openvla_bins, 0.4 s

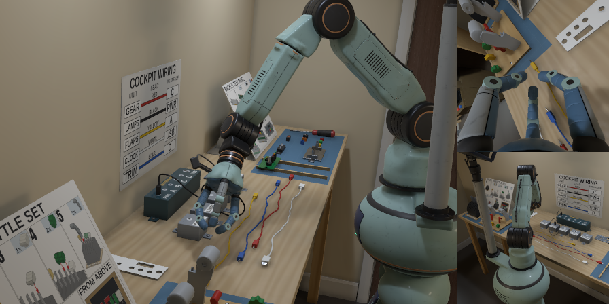R -35 163 1289, -25 85 -47, -12 45 88, 23, tips 0 -19 147, 17 10 147, -17 10 146. Base. Camera 636, 7 -96 -29

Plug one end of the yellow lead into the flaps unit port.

130 152 126 107 161 110 41 128 128 128 128 128 128 128 128 128 128 128 128
